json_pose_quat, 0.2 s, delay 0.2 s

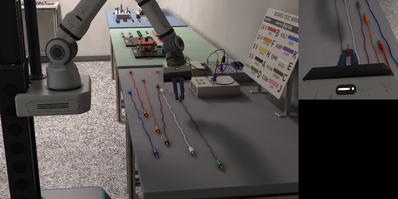R 519 -258 68, 0 -65 -76, -99 10 -9, 11. Base. Camera 218 -1826 590, 11 94 -32, 99 -12 -1
{"arm": {"position": [0.519, -0.258, 0.068], "rotation": [0.228, 0.618, -0.704, 0.264], "gripper": 0.011}, "base": [0.000, 0.000, 0.000]}

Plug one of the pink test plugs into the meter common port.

{"arm": {"position": [0.532, -0.236, 0.124], "rotation": [0.118, 0.566, -0.789, 0.206], "gripper": 0.000}}
